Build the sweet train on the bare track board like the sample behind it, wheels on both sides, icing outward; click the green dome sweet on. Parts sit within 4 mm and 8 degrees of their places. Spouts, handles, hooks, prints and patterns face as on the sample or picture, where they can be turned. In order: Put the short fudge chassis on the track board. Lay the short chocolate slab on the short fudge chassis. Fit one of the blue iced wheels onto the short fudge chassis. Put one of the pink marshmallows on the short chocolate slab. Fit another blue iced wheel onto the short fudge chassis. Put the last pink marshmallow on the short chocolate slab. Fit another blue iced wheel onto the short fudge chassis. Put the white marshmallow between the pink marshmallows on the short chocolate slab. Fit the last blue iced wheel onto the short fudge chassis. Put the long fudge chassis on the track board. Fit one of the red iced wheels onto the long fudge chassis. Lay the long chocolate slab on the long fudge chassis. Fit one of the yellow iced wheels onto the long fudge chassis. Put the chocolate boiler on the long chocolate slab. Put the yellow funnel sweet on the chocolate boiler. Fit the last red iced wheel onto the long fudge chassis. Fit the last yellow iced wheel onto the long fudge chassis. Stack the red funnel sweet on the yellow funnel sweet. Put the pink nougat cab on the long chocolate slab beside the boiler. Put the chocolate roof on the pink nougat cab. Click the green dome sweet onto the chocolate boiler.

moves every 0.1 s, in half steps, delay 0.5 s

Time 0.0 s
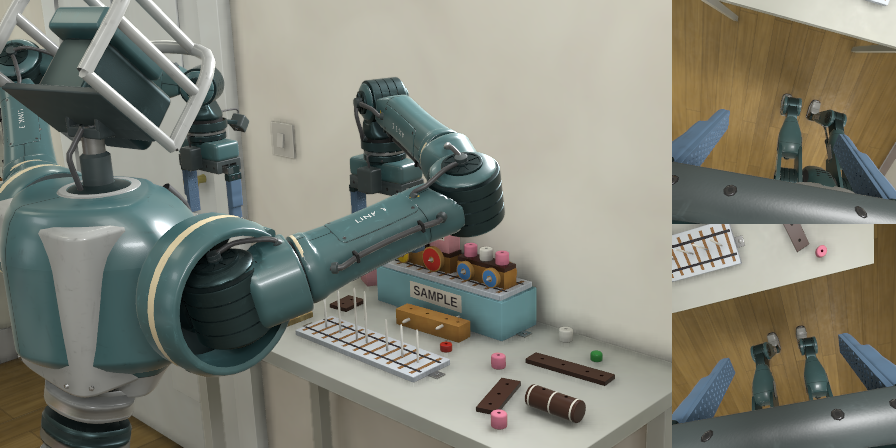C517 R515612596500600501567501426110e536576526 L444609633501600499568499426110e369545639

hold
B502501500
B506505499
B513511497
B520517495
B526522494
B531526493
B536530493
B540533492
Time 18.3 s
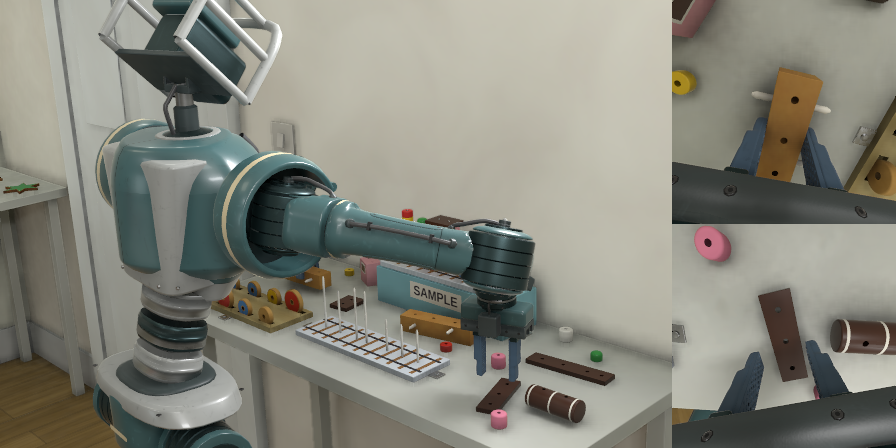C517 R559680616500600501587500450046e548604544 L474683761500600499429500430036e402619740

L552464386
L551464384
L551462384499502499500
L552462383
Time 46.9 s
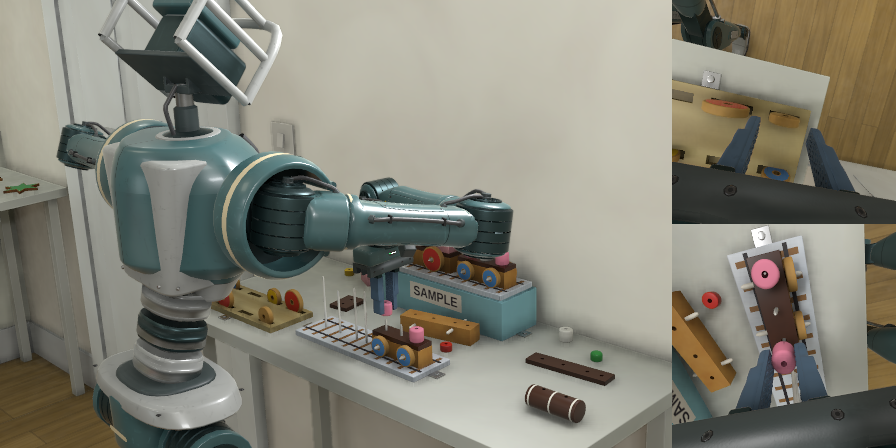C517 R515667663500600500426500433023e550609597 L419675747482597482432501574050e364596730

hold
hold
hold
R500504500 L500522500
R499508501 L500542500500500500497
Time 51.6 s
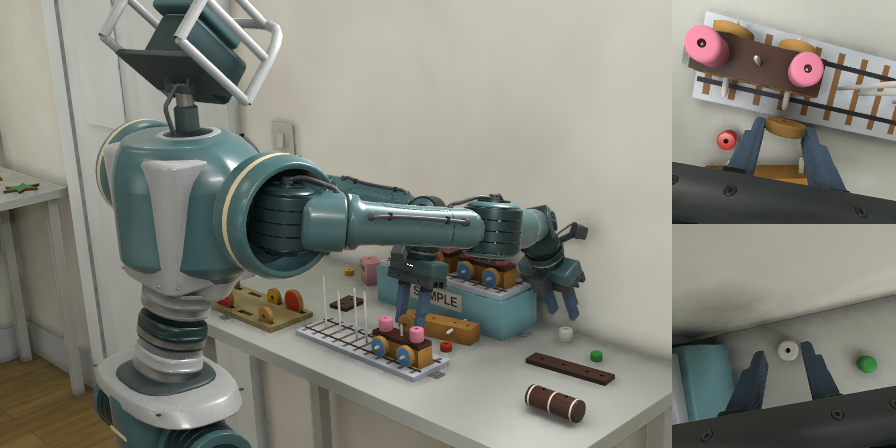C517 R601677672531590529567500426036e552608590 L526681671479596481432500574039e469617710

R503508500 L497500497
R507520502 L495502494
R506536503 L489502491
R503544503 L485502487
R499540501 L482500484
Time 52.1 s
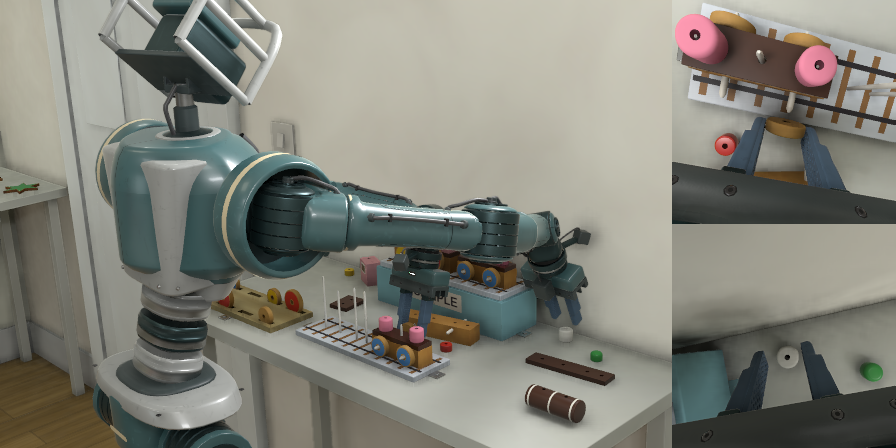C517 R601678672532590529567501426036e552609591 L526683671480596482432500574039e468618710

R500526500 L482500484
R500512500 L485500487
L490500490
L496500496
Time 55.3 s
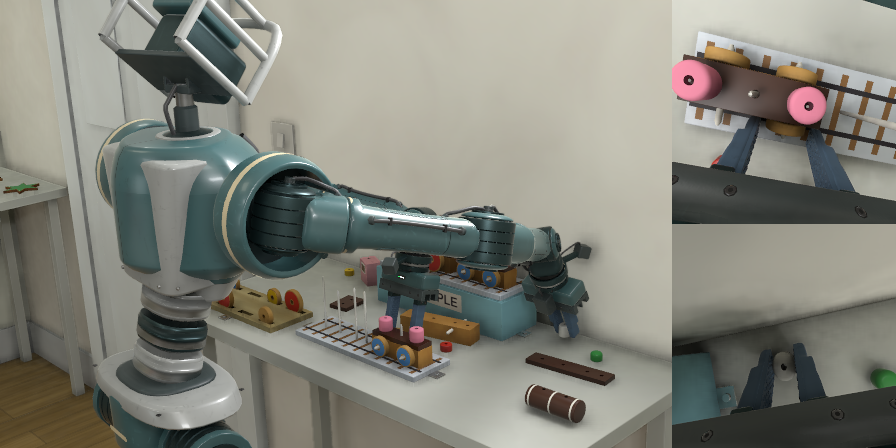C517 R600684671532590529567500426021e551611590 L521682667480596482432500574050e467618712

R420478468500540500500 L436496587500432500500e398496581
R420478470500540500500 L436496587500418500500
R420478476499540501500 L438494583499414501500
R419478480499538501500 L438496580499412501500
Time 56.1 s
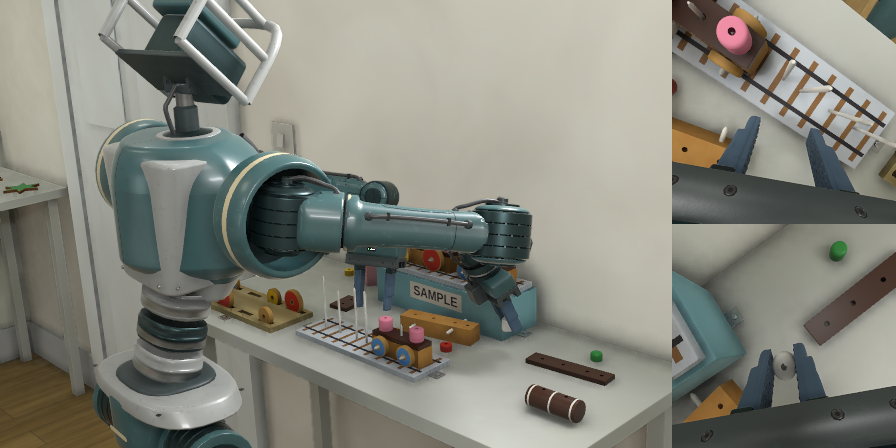C517 R569675657541590514529501404021e554606578 L506675691492596474405500530050e437615736

R414480501499538501500 L431496578500412500500
R411480504499536501500e485494569 L427496577500412500500
R409482505500530500500e482470577 L424496577499410501500
R422486507500520500500e482462569 L422496575499410501500
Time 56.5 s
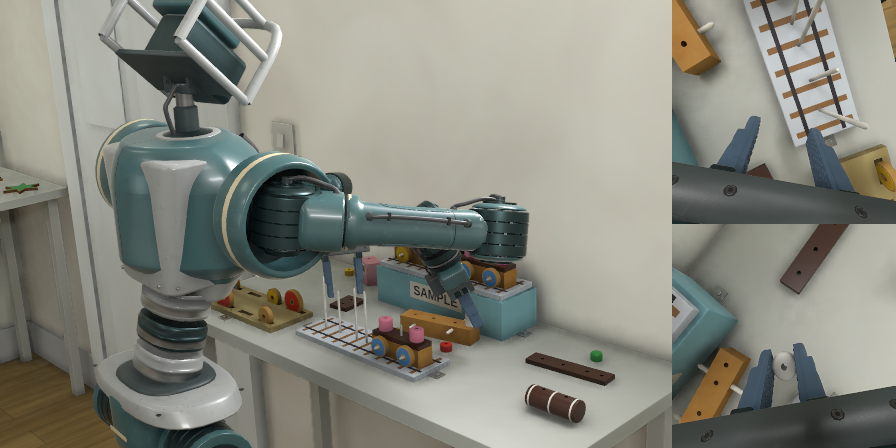C517 R552671654543590502502501400021e553607585 L492674708509596474406500467050e411613742

R439494505e484472550 L421496574499410501500
R466506502e489484529 L418496571499412501500
R487514501e494486517 L416496568499412501500
R499512501e500494503 L411496566500412503500
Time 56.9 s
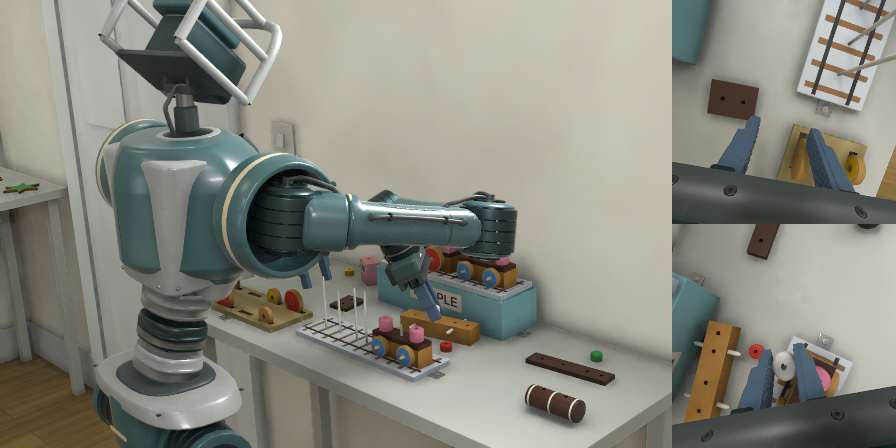C517 R533666655541591490475500403021e550605599 L477673724523596485444500417050e388607741

L409496566501414501500
R500502500 L406496566500424500500
L406500563499440501500
L422502554499464501500
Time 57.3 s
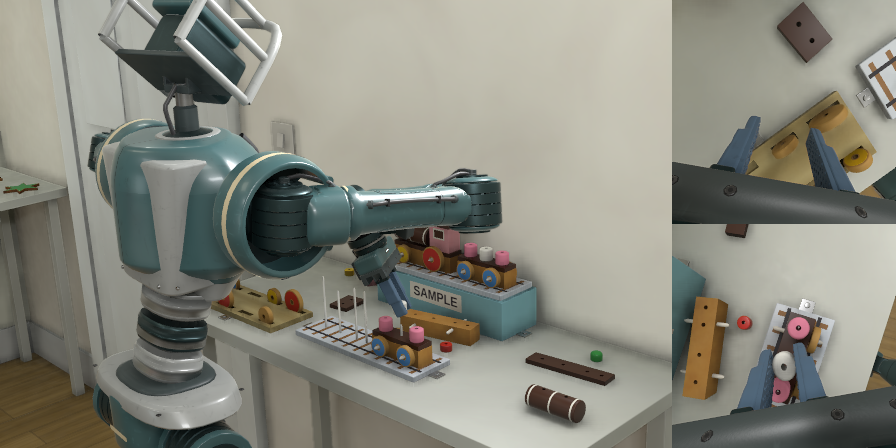C517 R523666655541590487470500405021e548601607 L460672739527596500505499400050e371599734

L445508538500486500500
L471514522
L488518508
hold
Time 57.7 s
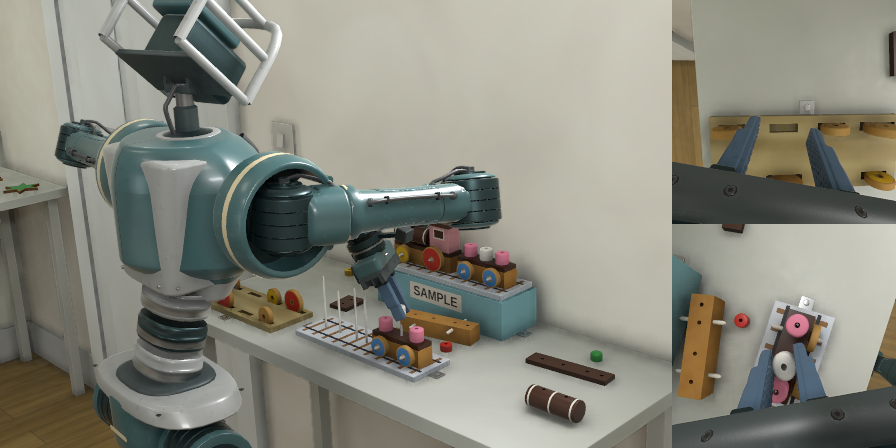C517 R523667655540591488470500405021e548601607 L441671753522596515559499419050e359592727

L500506500
hold
hold
L499510499
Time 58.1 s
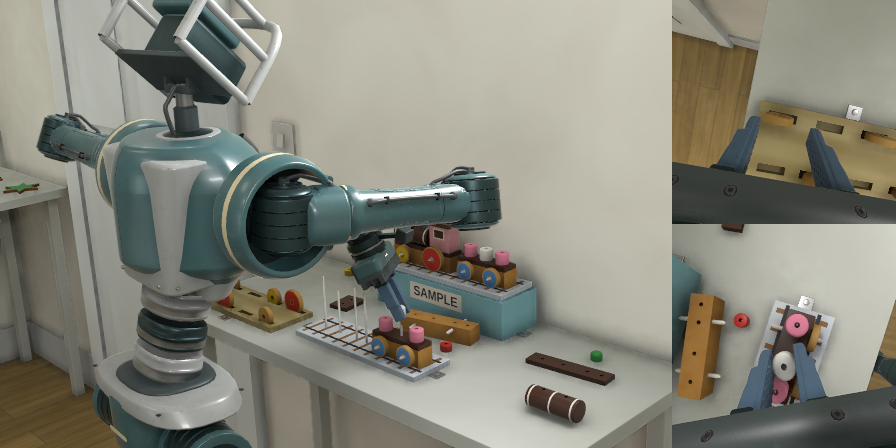C517 R523667656540591488470501405021e548601607 L431673760520596517568498426050e356590724

L497520500500502500500
L497518500
hold
hold
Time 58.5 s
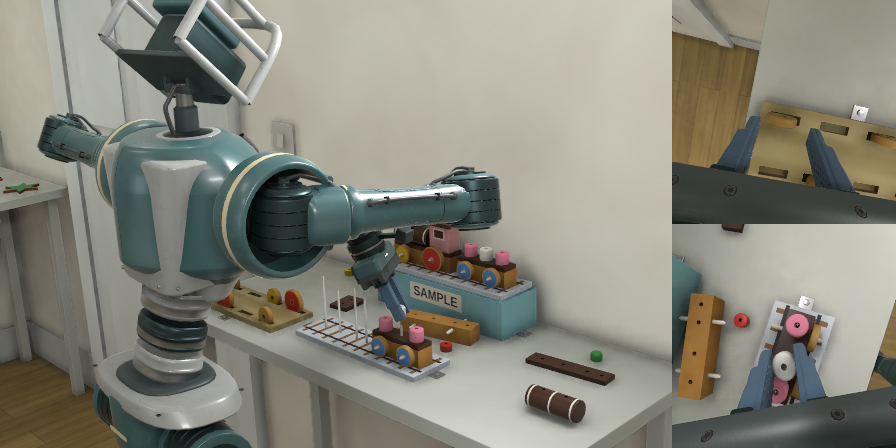C517 R523667656540591488470501405021e548601607 L431675760520596517567499426050e357590724

hold
R500502500 L500522500
R501506499 L500542500500500500497
R503514500 L500544500
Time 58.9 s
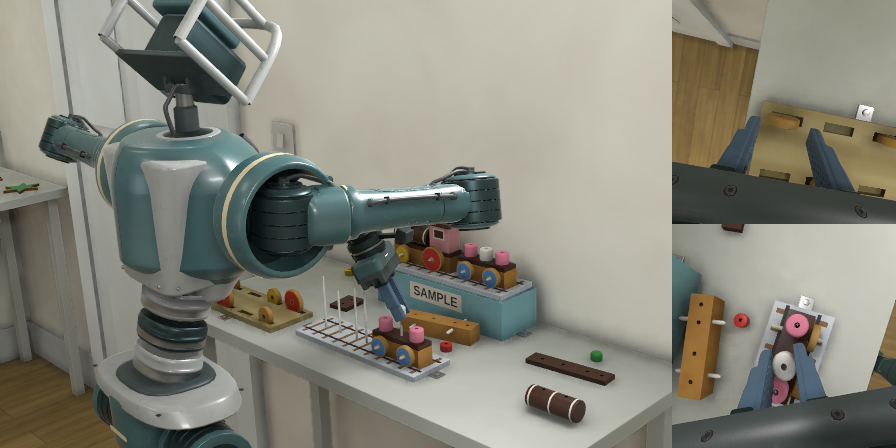C517 R523667656540591488470500405021e548601607 L430678760520596517567499426050e357590725

R501522499 L501528501500500500497
R500528500 L501514499
R500530500 L500504500500500500497
R500528500
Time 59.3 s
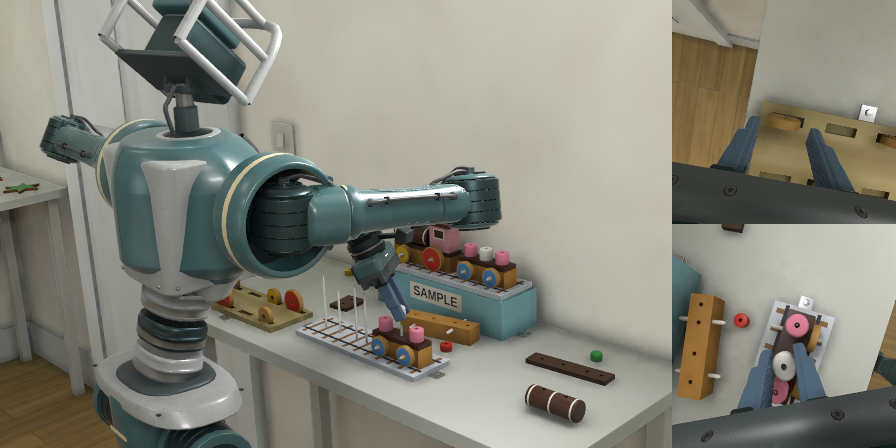C517 R523668655540591488470501405021e548601607 L430682760520597516567499425047e359591726

R499516501 L500500500500500500497
R497506500500500500500
R497502500 L500500500500500500497
hold
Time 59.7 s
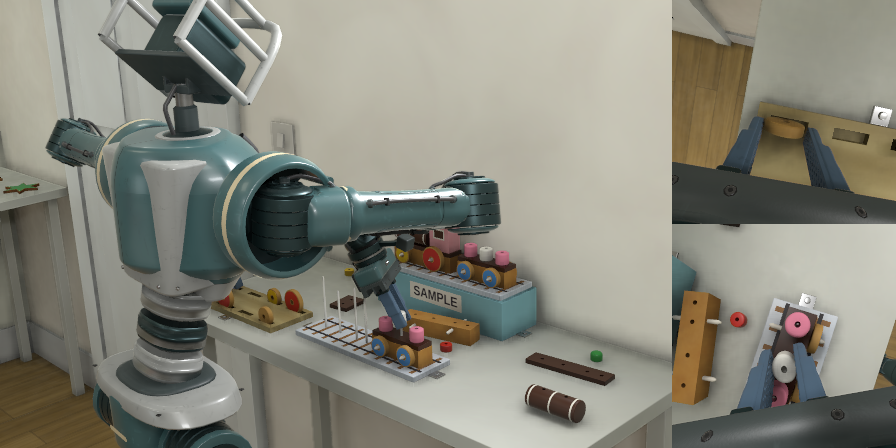C517 R523673655541591487470500405021e547604607 L431686760520597516567499425041e360593727

hold
R496500501503500509500
R496500501507500516500
R496502501509500522500
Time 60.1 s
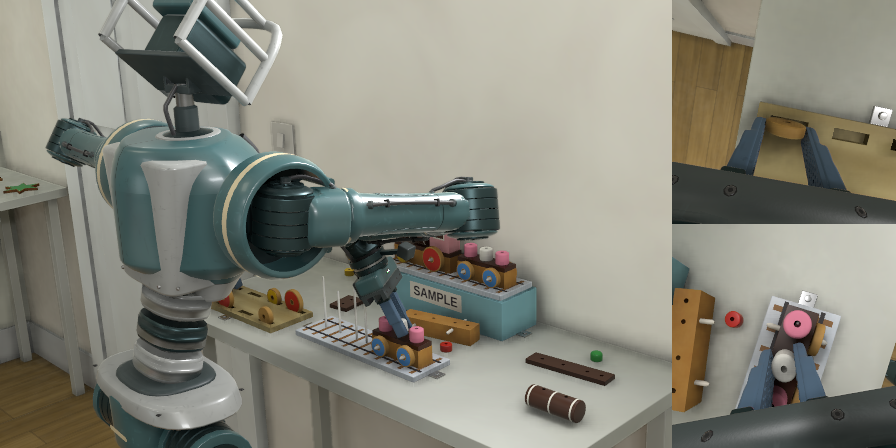C517 R523675655541590487469500405021e547605607 L431686760520597516567499425039e360593727

R497502500508500520500
R497502500504500513500
hold
R500502500
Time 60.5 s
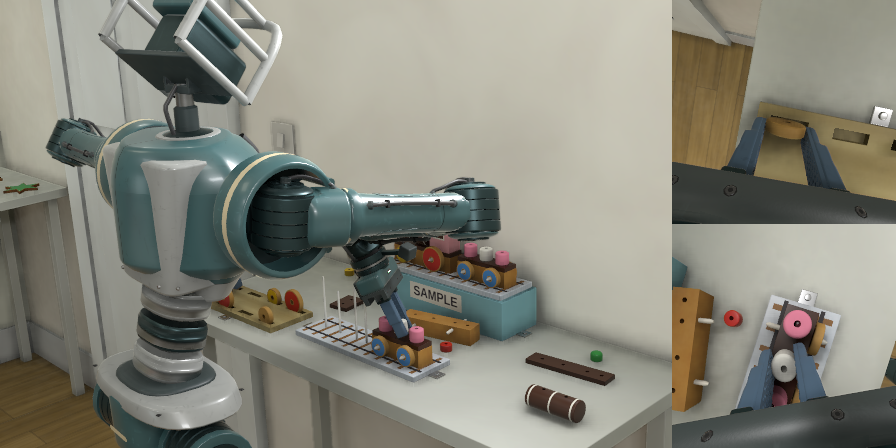C517 R523675655536593489469501405021e548605605 L431686760520597516567499425039e360593727

hold
hold
hold
R500500500500500500515 L499488501
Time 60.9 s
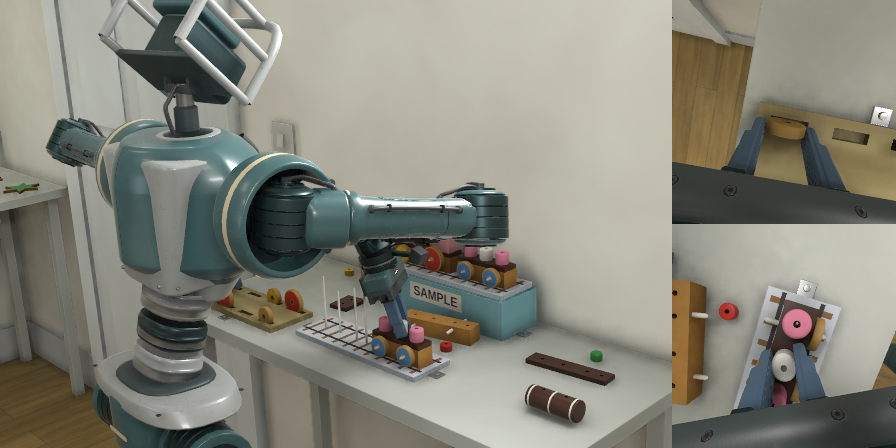C517 R523676655527596492469501405021e550606600 L431686760520597516567499425039e360593727

L500472500
R500498500 L510448493
R500496500 L525432482500502500500
R500488500 L555436465500512500500
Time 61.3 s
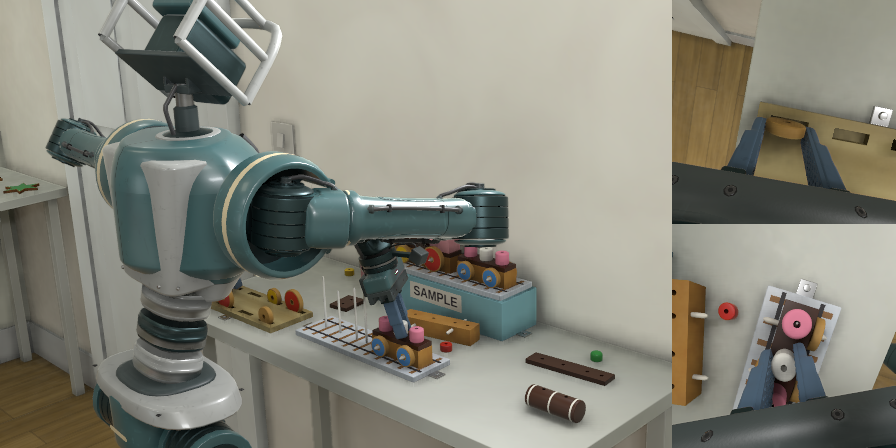C517 R523676655527596492469501405021e550606600 L431686760520597516567499425039e360593727

R501478499 L581454446500526500500
R503464492 L601478433500552500500
R508458479500500500534 L607496427500574500500
R516462452503500503500 L606506423500586500500
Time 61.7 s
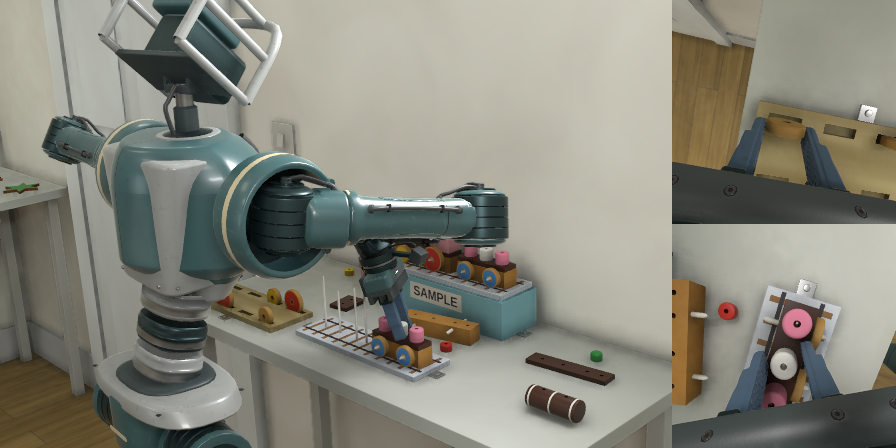C517 R523676656527596492469501405036e550606600 L433676758520596516566499425039e358590725

R525474427501500507500 L602506424501588499500e579540541
R530486409502500511500 L599506421501588499500
R530494403504500516500 L598504420501588499500
R527500400505500517500 L595506417500590500500
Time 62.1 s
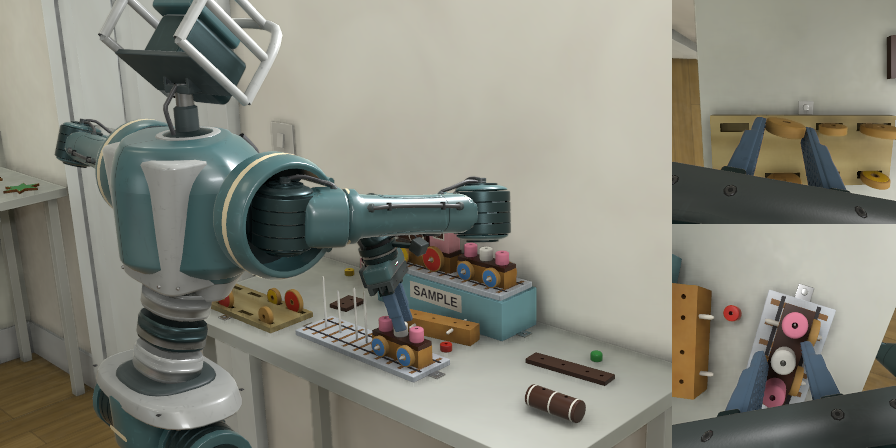C517 R523669654527596492469501405036e551602598 L452670745525597509537499407039e366597732

R527500400505500520500 L593504418499590499500
R529500402504500519500 L592506417499590499500
R529500405505502517500 L588506415501588499500e629526500
R526500413504502516500 L586506414501590499500e633518490
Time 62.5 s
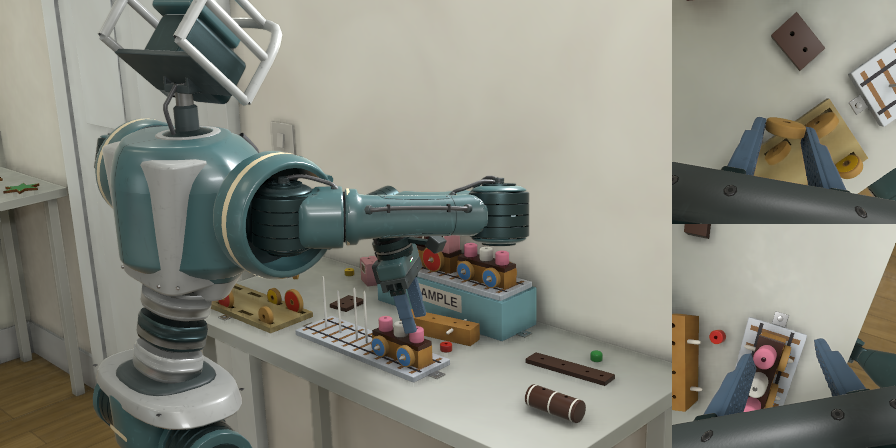C517 R529665636520598495469501405070e555599575 L473672729526596493475499403039e385605740

R521500426504500513500 L584506414501590499500e635514478
R516500450501500507500 L582506412500590500500
R511500468 L579506412500590500500
R505500485499500501500 L577506409500588500500
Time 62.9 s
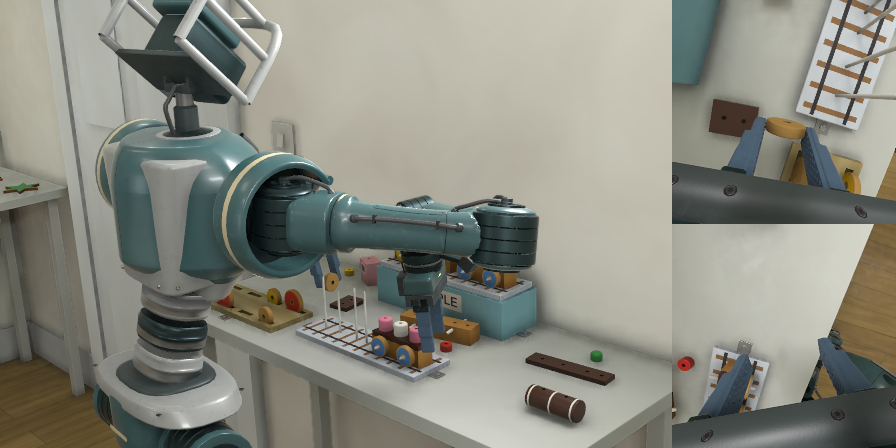C517 R534665616507600499469501405070e548598545 L492673712516596478422499438039e410613742

L575506408500588497500
L574506406500588497500
L575506408500586500500
L575508408500568500500e604490383
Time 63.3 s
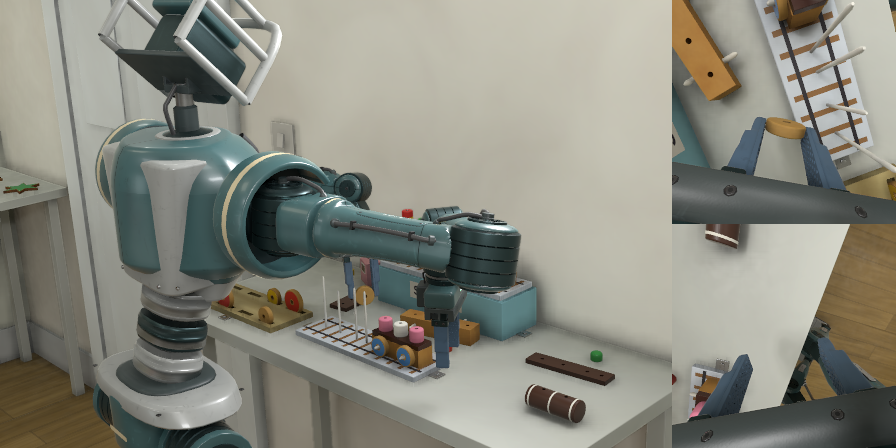C517 R538665605500600501469501405070e540597530 L509674694500596473400499498039e439616735

L571512412501548499500e583488384
L555522433500524497500
R500500500 L537530455500508497500
L519532479
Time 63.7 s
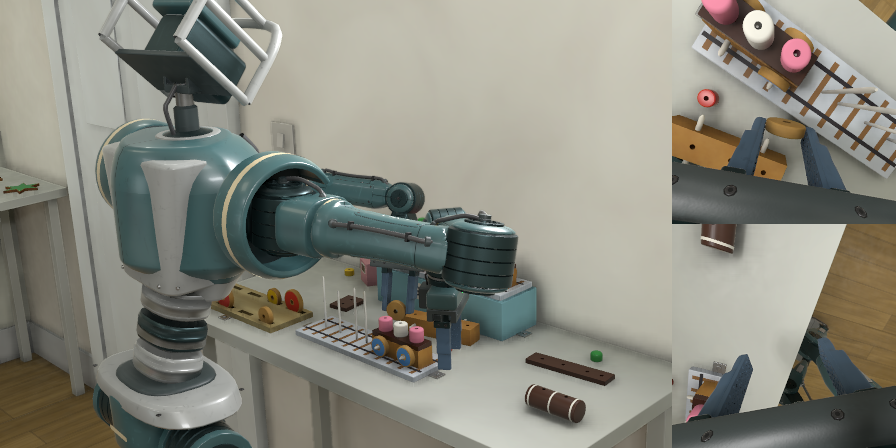C517 R538665604500600501469501405070e540597529 L524675674484596477418500557039e464616716

L507528493
L503518500
L501508501500500500500
hold
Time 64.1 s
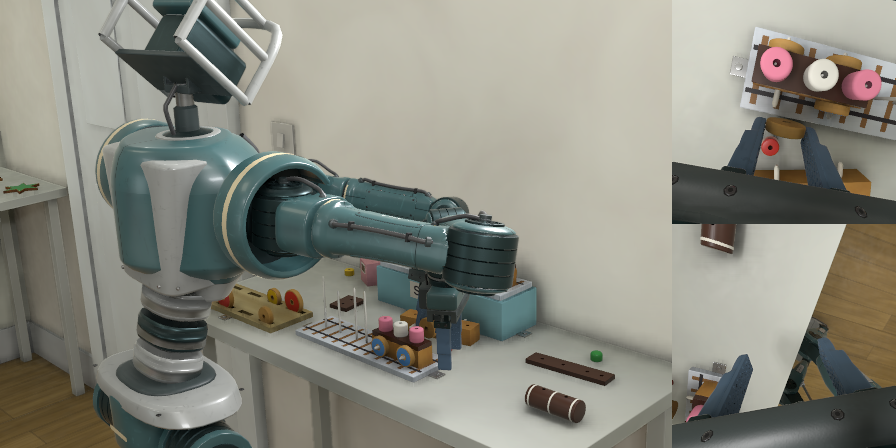C517 R538665604500600501469501405070e540597530 L536679660480596482433500574039e477616696

hold
L497502497
L495504494
L488504490
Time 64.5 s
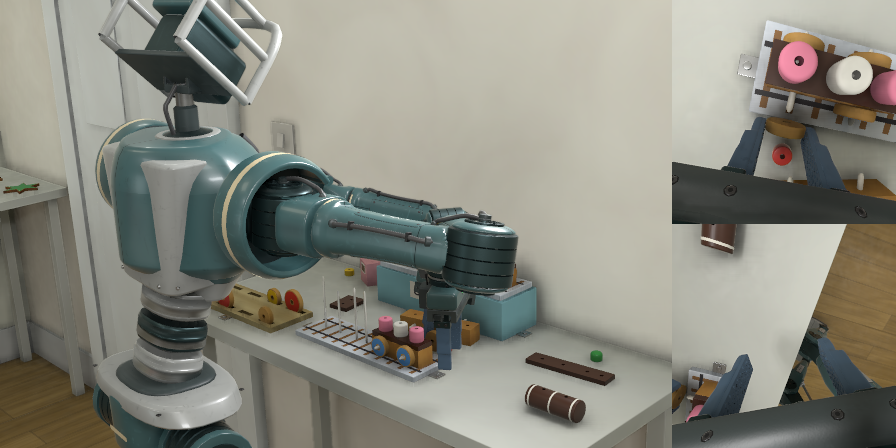C517 R538665604500600501469501405070e540597530 L537683659480596482433500574039e478617693

L485502487
L482500484
L482498484
L485500487
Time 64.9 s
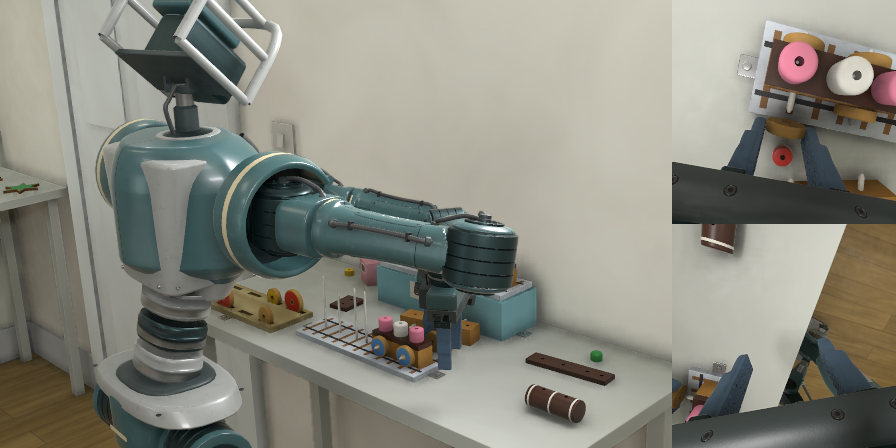C517 R538665604500600501469501405070e540597529 L536684658480596482433500574039e478618693

L489500491
hold
hold
hold
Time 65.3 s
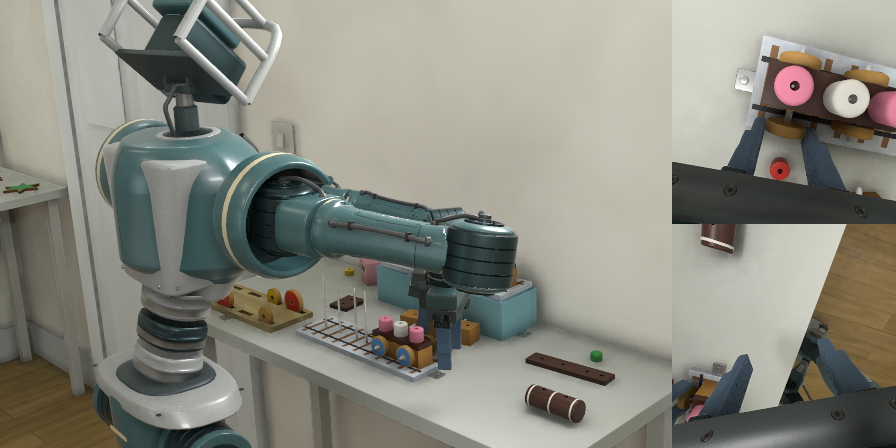C517 R538665604500600501469501405070e540597529 L533684655480596482433500574039e476619696

L500500500500500500511
hold
hold
hold
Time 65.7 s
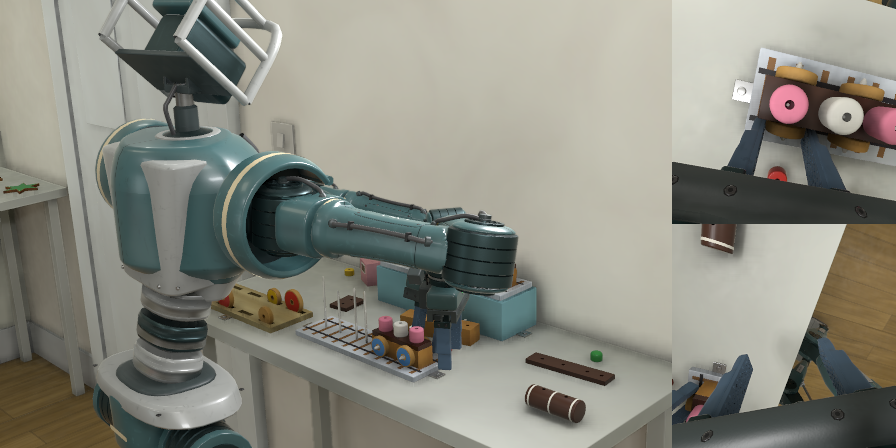C517 R538665604500600501469501405070e540597529 L532684654480596482433500574039e476619697

hold
L500498500
L501492501
L504482504
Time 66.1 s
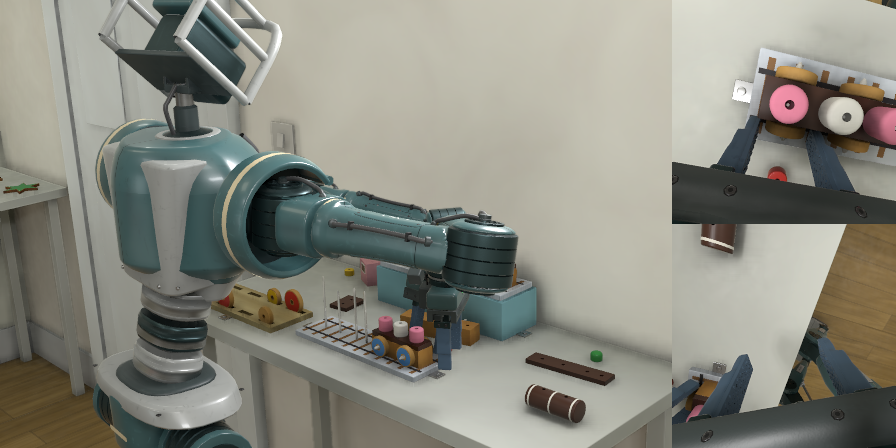C517 R538665604500600501469501405070e540597529 L532684654480596482433500574050e476619697

L507462504
L508436506e505464511
L501412510500500500521e502454523
L488394514e497444535
L462400521e478458556
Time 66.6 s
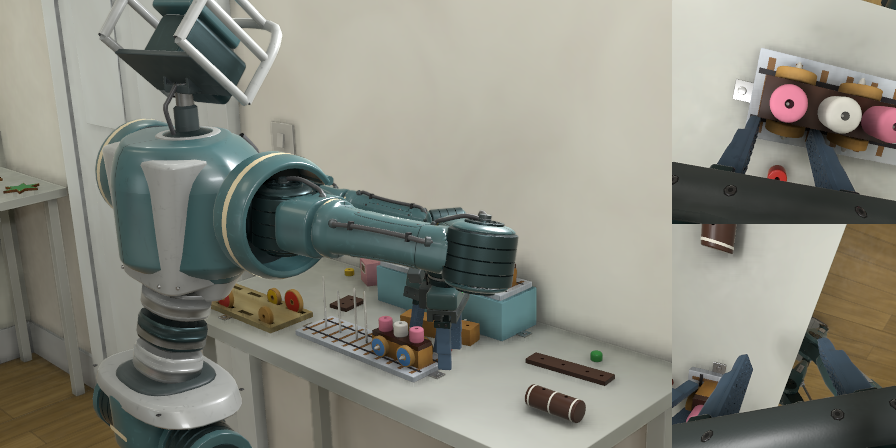C517 R538665604500600501469501405070e540597529 L532682654480596482433500574050e476618697

L432424536e456474579
L408460551e435492594
L393490561e422504595
L386510563499500501500e408514592
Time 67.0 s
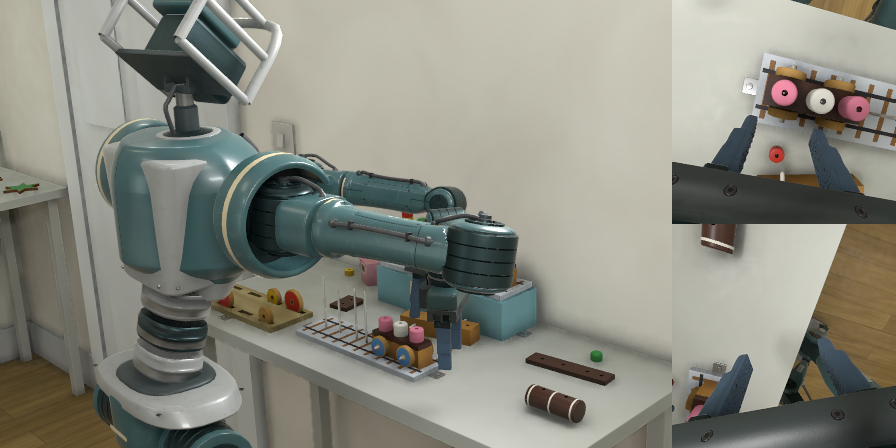C517 R538665604500600501469501405070e540597529 L532665656480596482433500574065e476610702

L385518561
L385518561
L386518563
L385518564
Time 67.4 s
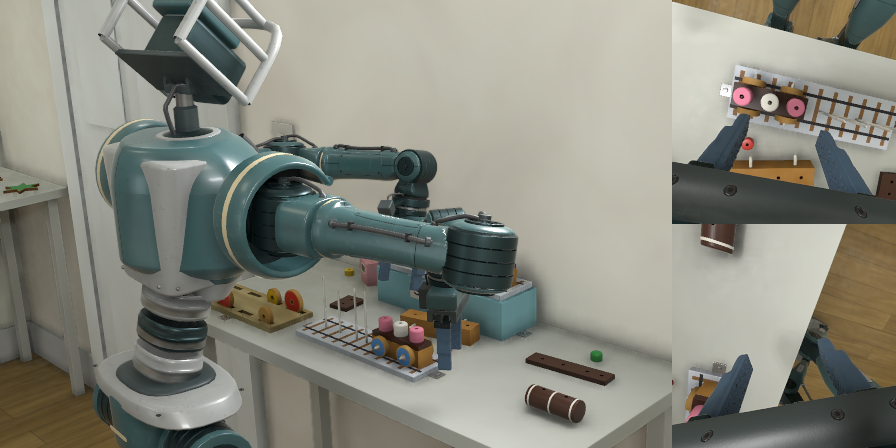C517 R538665604500600501469501405070e540597529 L515655666481597482433500574071e464606719

L385518564
L386518563e366494538
L386518563e360488526
L386518563e357482514
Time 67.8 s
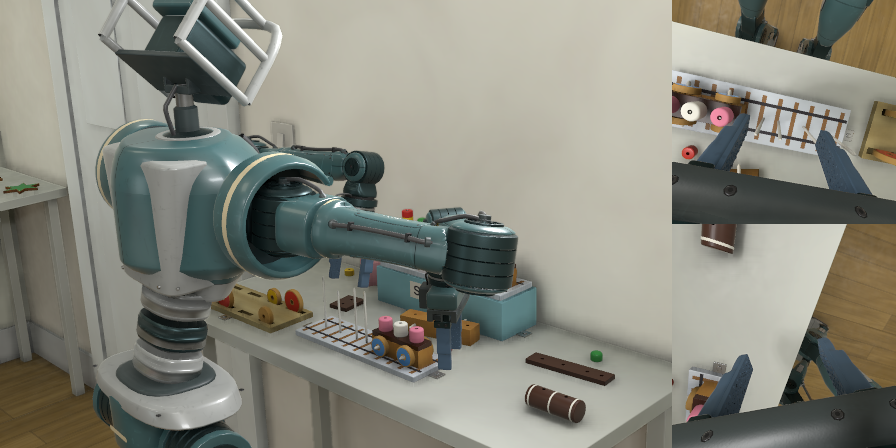C517 R538665604500600501469501405070e540597529 L492658679481597482432501574071e442609735

L386518563499500501500
L395514557
L411512548
L434508537
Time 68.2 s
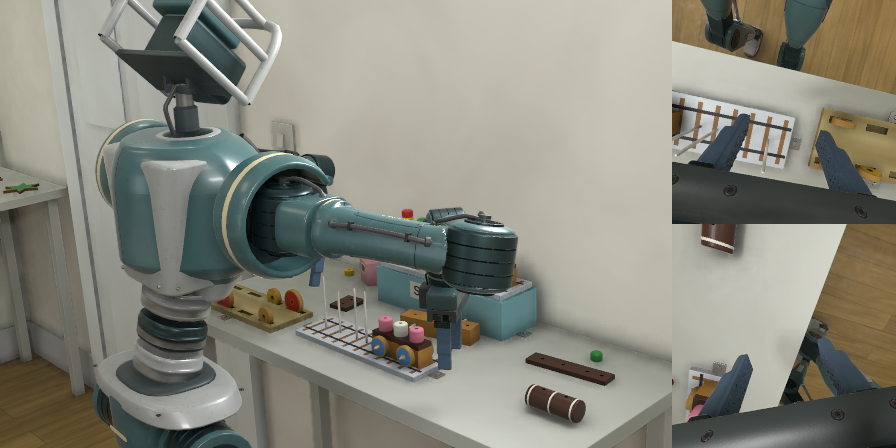C517 R538665604500600501469501405070e540597529 L468661692481596482432501574071e415608743

L455506525
L475504515
hold
hold
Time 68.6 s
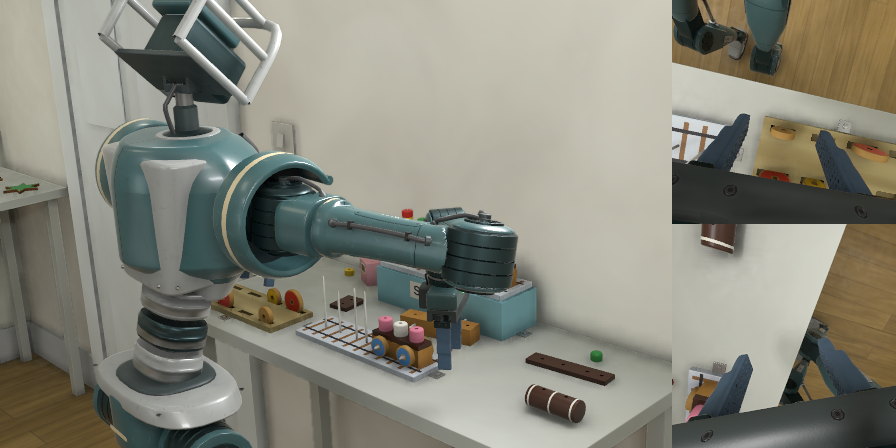C517 R538665604500600501469501405070e540597529 L447664704481596481432501574071e387603741

L500500500
hold
B501500505
B503500519
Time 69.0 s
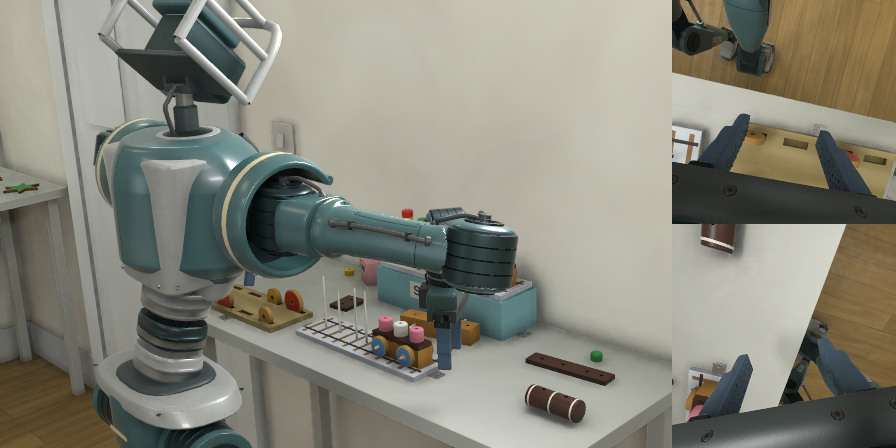C517 R538665604500600501469501405070e540597529 L440665707481596481432501574071e379601738

B506500538
B509499552
B510499556
B509499549
B506500535
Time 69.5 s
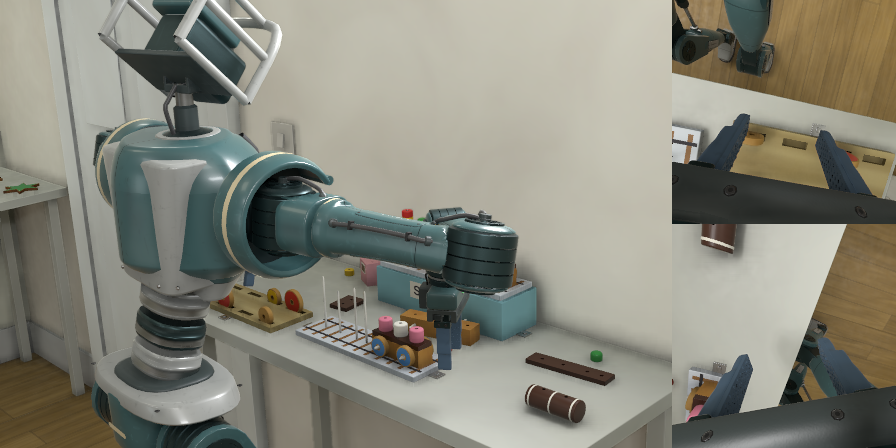C517 R538665605500600501470501405070e542597532 L439665707481596481432501573071e377601737

hold
hold
hold
hold
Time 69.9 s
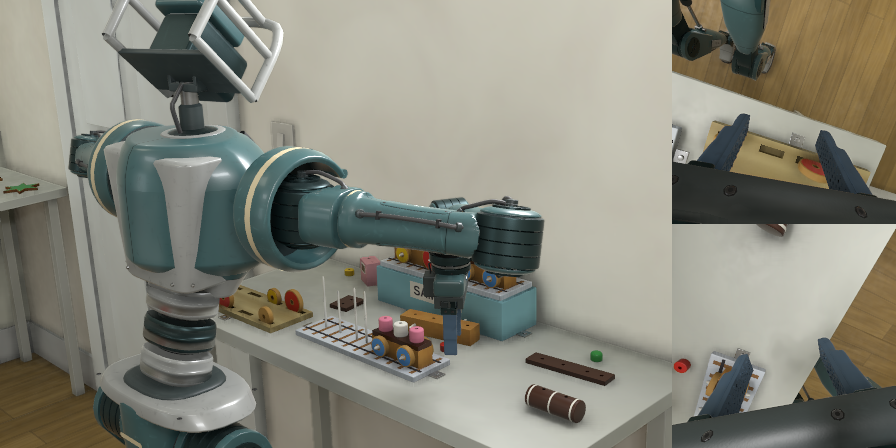C517 R541665622500600501484501401070e556597551 L429665710484596478422501562071e362601730

hold
R500500503500500500497 L500500500500498500497
R500502508 L500500503500492500500
R499504523500504500500 L501500507500482500500
